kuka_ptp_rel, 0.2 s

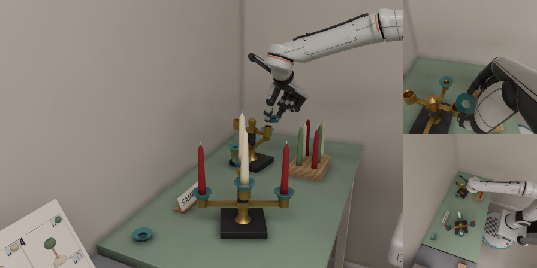R joints -6 10 99 -69 84 106, 643 -104 223, 35 -8 -93, -21 -98 0, 31, tips 21 31 176, 22 101 178, 9 64 89, -15 60 80, -31 60 72. Torso joints 368. Base. Camera 112 1088 627, 55 -76 -34, -82 -58 -3

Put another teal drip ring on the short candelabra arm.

GRIP(15.8)
